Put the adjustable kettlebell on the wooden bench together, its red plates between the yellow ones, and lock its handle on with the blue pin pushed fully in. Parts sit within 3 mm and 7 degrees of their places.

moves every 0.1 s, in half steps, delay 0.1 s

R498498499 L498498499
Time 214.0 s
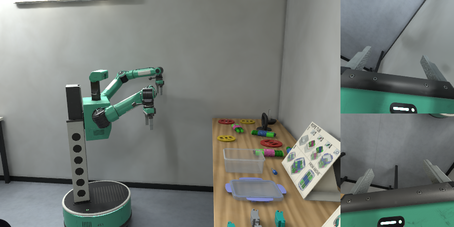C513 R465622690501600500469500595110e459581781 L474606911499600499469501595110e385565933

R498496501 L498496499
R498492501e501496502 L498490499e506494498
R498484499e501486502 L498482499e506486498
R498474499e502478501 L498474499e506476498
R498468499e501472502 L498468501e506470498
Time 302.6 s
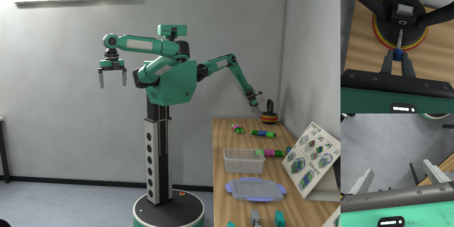C513 R431543600500600499579500561110e515503635 L703644876550586495488501401019e624526850

L504492499
L506492500
L506492500498500501500
L506496498
L508496500
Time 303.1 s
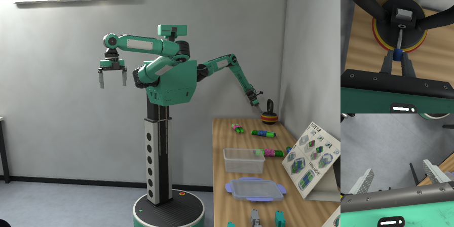C513 R431544600500600499579501561110e515503635 L705643875550587494488500401019e625526849

L510496497
L508496500
L506498500
L508498498
L508496498
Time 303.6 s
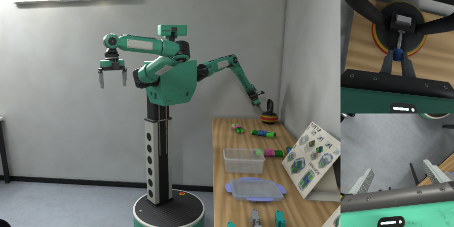C513 R431544600500600499579501561110e515503635 L708643875549587494488500401019e626527848

L508496498
L506496500
L506496500
L508496500
L508498498
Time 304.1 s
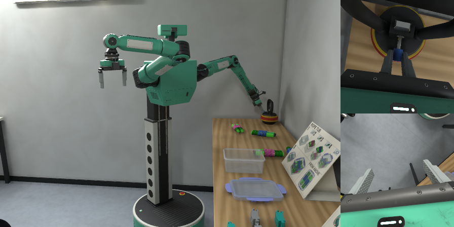C513 R431543600500600499579501561110e515503635 L711643875549587494488500401019e628529847

L508498498
L508496500
L508496500
L508496498
L506496498
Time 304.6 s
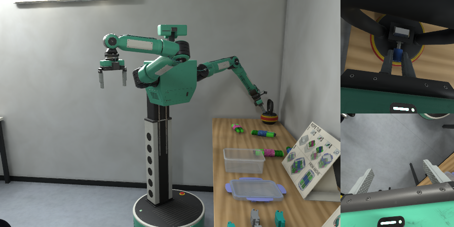C513 R431544600500600499579501561110e515503635 L714643874549587494488500401019e629530846

L506498500
L508498500
L508496498
L508498498
L506498500
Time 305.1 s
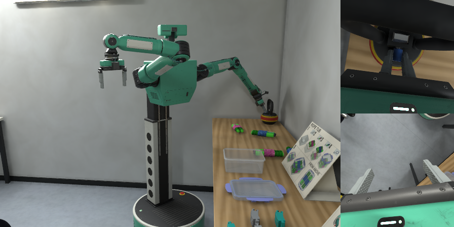C513 R431544600500600499579500561110e515503635 L717643874549587494488500401019e630532845

hold
hold
hold
hold
L500498500502498499523
hold
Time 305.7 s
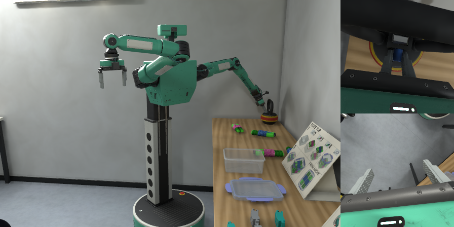C513 R431544600500600499579500561110e515503635 L718643874549587494488500401019e630533845

L498498501499500498500
hold
L492492502
L476486504
L458478505
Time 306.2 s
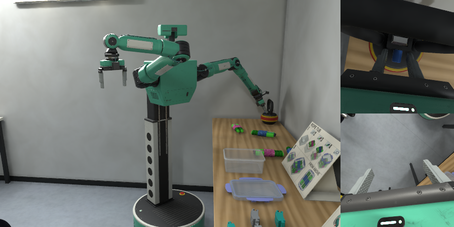C513 R431543600500600499579501561110e515503635 L718643874550587494488500401042e630532845

L444466507
L438456508
L440448508
L446446506
L456450505
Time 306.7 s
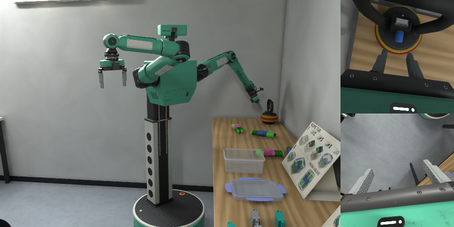C513 R431544600500600499579501561110e515503635 L704634876550586495488501401042e621518850

L466456505
L474464503
L482474503
L490486503
L494494502
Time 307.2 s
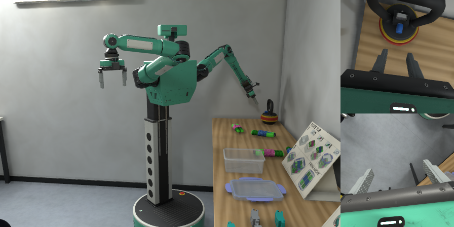C513 R431544600500600499579501561110e515503635 L696623877550586494488500401042e614507852

hold
hold
hold
hold
hold
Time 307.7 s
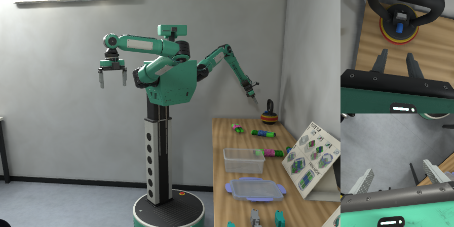C513 R432543600500600499579501561110e515503635 L696623877550587494488500401042e614506852

hold
hold
hold
hold
hold
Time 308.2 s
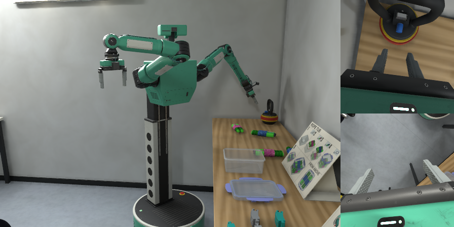C513 R431544600500600499579500561110e515503635 L696623877550587494488500401042e614506852

done
